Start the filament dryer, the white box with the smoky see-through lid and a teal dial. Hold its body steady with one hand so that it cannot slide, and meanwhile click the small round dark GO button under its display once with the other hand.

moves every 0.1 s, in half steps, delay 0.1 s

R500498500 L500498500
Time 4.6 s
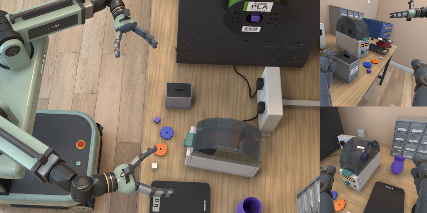C565 R499829350591529530532496406126t500425646i512574647m488574647e423816345 L476856476539507408410485460126t500575645i512426647m488426647e431846519

Lt500502499i500498499m500498499
Lt500510494i500490495m500490495
Lt500519488i500480489m500480489
Lt500523483i500476484m500476484
Lt500518485i500480486m500480486
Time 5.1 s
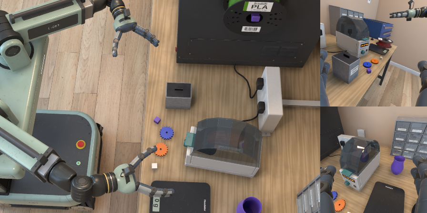C565 R499829350591529530532496406126t500425646i512574647m488574647e423816345 L475855476539507408410485460126t500588638i512413640m488413640e431846519

hold
Li500495496m500495496
hold
Rt500501500i500499500m500499500
R501504502t500512500i500488500m500488500 L504498493501498502500
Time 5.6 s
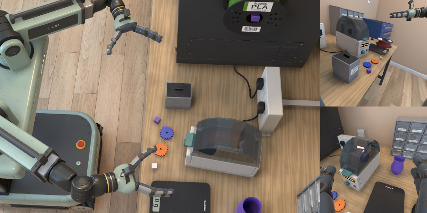C565 R499829350591529530532496405126t500425646i512574647m488574647e423816345 L476855476539507408410485460126t500602626i512398629m488398629e431846519

R501514504500500502500 L507498481505496505500
R503532513499500504500t500511499i500489499m500489499 L517494455510494511500
R505552520498498508500t500507499i500490499m500490499 L529490425514496518500
R508570527500498510500t500506500i500496500m500496500 L541488399521498524500
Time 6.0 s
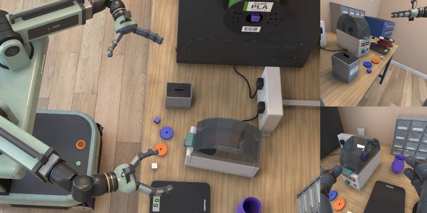C565 R499832351591530530532496405105t500438646i512560647m488560647e423817346 L477855472541511409411483458126t500602626i512398629m488398629e431844517

R509578531499496512500t500506500i500495500m500495500 L546486386526498529500
R509584531499498512500t500500501i500498500m500498500 L549486382531494534500
R509584531499498512500t500503501i500491500m500491500 L548486380534488537500
R509584531497498512500t500502500i500498500m500498500 L548488380539478536500
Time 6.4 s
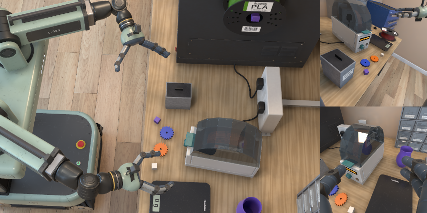C565 R500844355588536531534497406095t500443646i512555647m488555647e425823349 L484854455539530413415475454126t500602626i512398629m488398629e436835503

R509584529498500510500t500502499i500498500m500498500 L548488378541468535500
R511584530498500510500t500511500i500493501m500493501 L548488378543456527500
R511586530498502510500t500501500i500501500m500501500 L548490378541446518500
R512586528498502510500t500499500 L546492377535442509500
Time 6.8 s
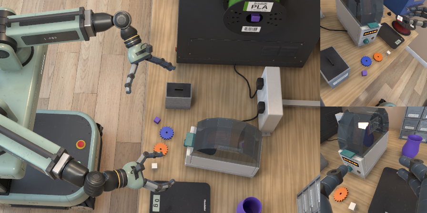C565 R502858360586540531534498406082t500449646i512549647m488549647e427831352 L492854437544556430429473434126t500602626i512398629m488398629e441823482

R512586526498502510500 L546494377529442501500
R515586524498502510500i500503500m500503500 L548494378527448500500
R515586524497502512500 L552496379525456506500
R517586523497500512500i500501500m500501500 L558502380527462515500
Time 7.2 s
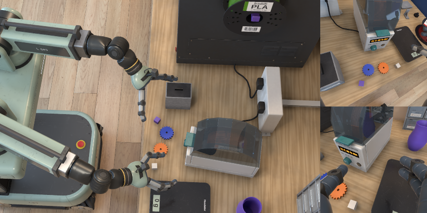C565 R504872364584545529533499406089t500446646i512552647m488552647e430840356 L500854418559568456453484413126t500602626i512398629m488398629e440817456

R518586521497500512500 L561510385528464521500
R518582519498500510500 L561520393528466521500
R517576514498500510500 L559526409524468520500
R514560512498500508500 L550530432520474517500
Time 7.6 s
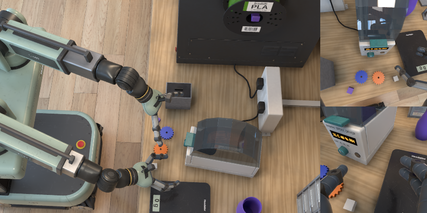C565 R507885367582550529533500406090t500446646i512553647m488553647e434848359 L510856401558579478471494404126t500602626i512398629m488398629e451812430

R511544507499500506500 L537528458515482514500
R507526506 L522522477
L511512490
R501504502 L505504497502498500500
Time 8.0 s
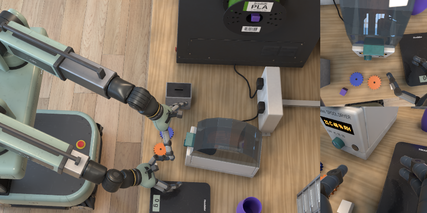C565 R508893368580553528533500406090t500446646i512553647m488553647e437853360 L515860394553584490481500402126t500602626i512398629m488398629e461812414

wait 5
L500498502
R500496502
hold
hold
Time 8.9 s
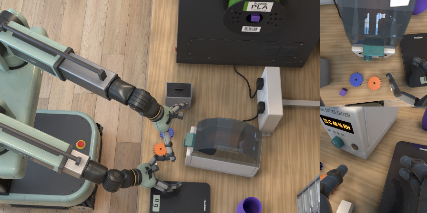C565 R508893368580553528533500406090t500446646i512553647m488553647e437854360 L516861394553584490482500402126t500602626i512398629m488398629e462813413

hold
L501500502t500499501i500501501m500501501
R503500503 L508512500t500488510i500513508m500513508
R507502506 L519528498
R514504510 L534550496t500488510i500512507m500512507
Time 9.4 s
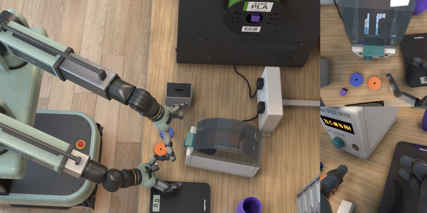C565 R508893369580553528533500406090t500446646i512553647m488553647e437854360 L516861394553584490482500402126t500599628i512401631m488401631e462813413

R519508513 L545568492500500502500t500489508i500510506m500510506
R523508514 L549576491t500489507i500513508m500513508
R525510514 L546574491t500489507i500511507m500511507
R525508514 L536558494498500500500t500490506i500510507m500510507
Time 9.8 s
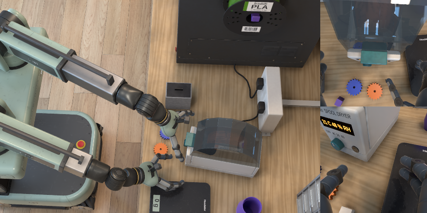C565 R511894370580553528533500406090t500446646i512553647m488553647e439855361 L522870393553584490482500402126t500584640i512416640m488416640e468820412

R526508512 L526540496t500492504i500510504m500510504
R528506511 L515522499t500492502i500511502m500511502
R529506509 Lt500493501i500512501m500512501
R527504507 Lt500495500i500512500m500512500
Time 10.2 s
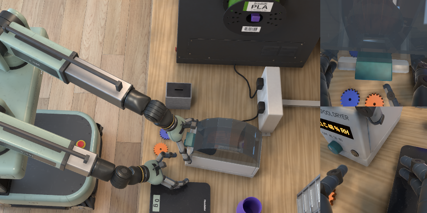C565 R515895372580553528533500406090t500446646i512553647m488553647e443856362 L527878392553584490482499402126t500573645i512429647m488429647e473827411

R524502504 Lt500494500i500505500m500505500
R518500500 Lt500491500i500499500m500499500
R513498499 Lt500496501i500502500m500502500
Lt500496502i500508501m500508501
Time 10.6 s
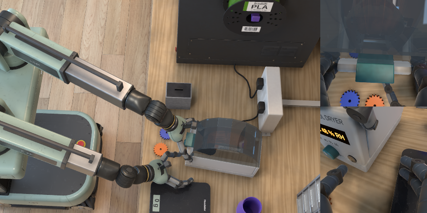C565 R519896373580553528533500406090t500446646i512553647m488553647e447857363 L527879392553584490482499402113t500567645i512436647m488436646e473827411

R504498501 Lt500492503i500514502m500514502
Lt500489503i500513502m500513502
Lt500485503i500514502m500514502
hold
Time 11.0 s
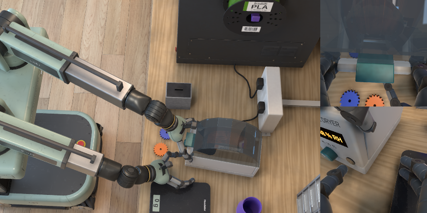C565 R520896373580553528533500406090t500446646i512553647m488553647e448857362 L527879392553584490482499402112t500567646i512438647m488438647e473827411

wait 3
R509498498
R517498496
R524498495
R526498496
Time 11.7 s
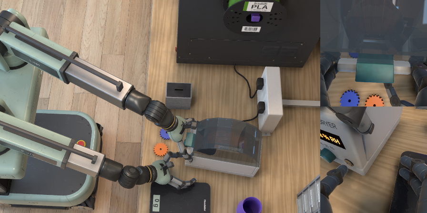C565 R522896372580553528533500406090t500446646i512553647m488553647e449857362 L527879392553584490482499402112t500567646i512438647m488438647e473827411

R521498497
R517498496
R513496497t500501500
R506496499500502500500t500502500
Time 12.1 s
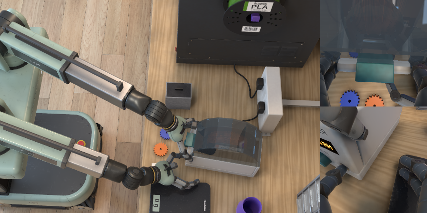C565 R524896372580553529534500406092t500444645i512553647m488553647e452857361 L527879392553584490482499402111t500567646i512438647m488438647e473827411

R491496504t500503500
R472494505t500504501
R457478498
R451462488t500503500
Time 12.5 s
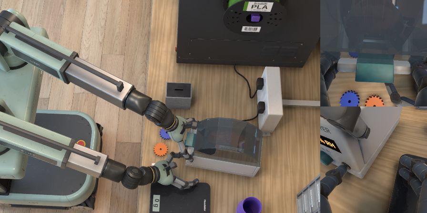C565 R523896372580553528534500406090t500446646i512553647m488553647e452857362 L528879392553584490482499402112t500567646i512438647m488438647e474827411

R463464485t500500499
R478476490t500499500
R491490496
hold
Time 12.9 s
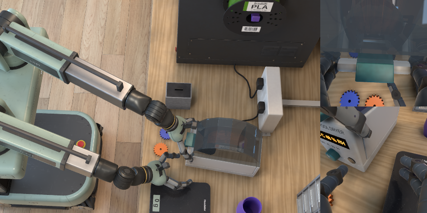C565 R517891370580553528533500406089t500446645i512553647m488553647e446853361 L527879392553584490482499402112t500567646i512438647m488438647e473827411

hold
hold
hold
R492494498 Lt500489502i500511501m500511501
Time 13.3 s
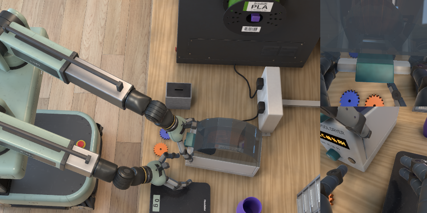C565 R517891370580553528533500406090t500446646i512553647m488553647e445853361 L527879392553584490482499402112t500567646i512438647m488438647e473827411

R484488496 Lt500497501i500504501m500504501
R473482491 Lt500501500i500499500m500499500
R465476490 L498496501t500503500i500497500m500497500
R460472488 L491486502t500505500i500495500m500495500
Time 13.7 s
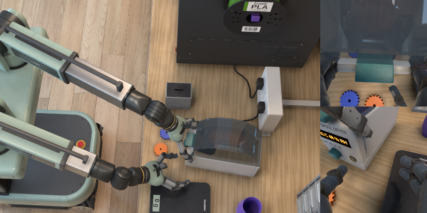C565 R515890369580553528533500406090t500446646i512553647m488553647e443852360 L527879392553584490482499402115t500568646i512436646m488436646e473827411

R458470486 L481470504t500514495i500482496m500482496
R456468485 L459440508500502498500t500519491i500477491m500477491
R457468483 L437414513501500496500m500482492
R459466482 L420398517499500494500t500510494i500491494
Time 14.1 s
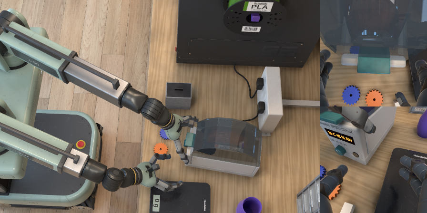C565 R508885367580553528533500406090t500446646i512553647m488553647e437848359 L523873393553584490481499402126t500584640i512418642m488418642e471824411

R462466480 L409392519499500494500
R465466481 L405392520499500494500t500501499
R469470484 L405398520
R477476486 L420416517501500496500
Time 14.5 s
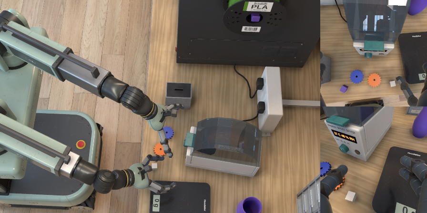C565 R502880364580553528533500406090t500446646i512553647m488553647e431844357 L510857395556582489481500402126t500590636i512412638m488412638e457812415

R485482492 L439440512
R493490494 L465466508
R497494497
L494492501
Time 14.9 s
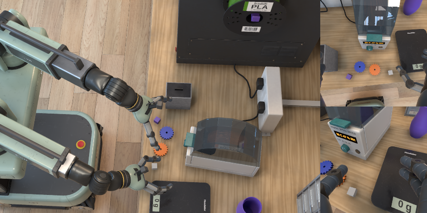C565 R500878362580553528533500406090t500446646i512553647m488553647e429842356 L500848397557581490481501402126t500590636i512412638m488412638e446804417

hold
hold
hold
hold
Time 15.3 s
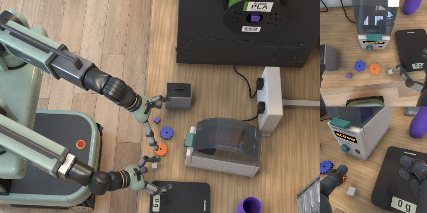C565 R500878362580553528533500406090t500446646i512553647m488553647e428841356 L500847397557581490481501402126t500590636i512412638m488412638e445803417

hold
hold
hold
hold
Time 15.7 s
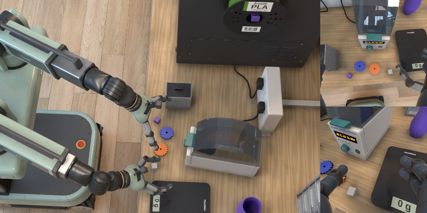C565 R500878362580553528533500406090t500446646i512553647m488553647e428841356 L500847397557581490481501402126t500590636i512412638m488412638e445803417

hold
hold
hold
hold
hold
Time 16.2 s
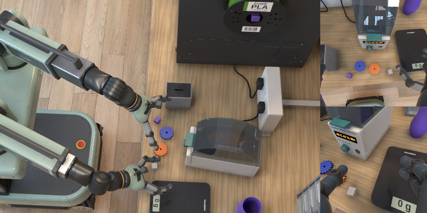C565 R500878362580553528533500406090t500446646i512553647m488553647e428841356 L500847397557581490481501402126t500590636i512412638m488412638e445803417

hold
hold
hold
hold
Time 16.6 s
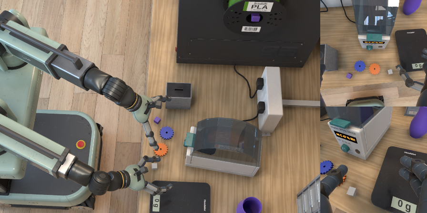C565 R500878362580553528533500406090t500446646i512553647m488553647e428841356 L500847397557581490481501402126t500590636i512412638m488412638e445803417

done
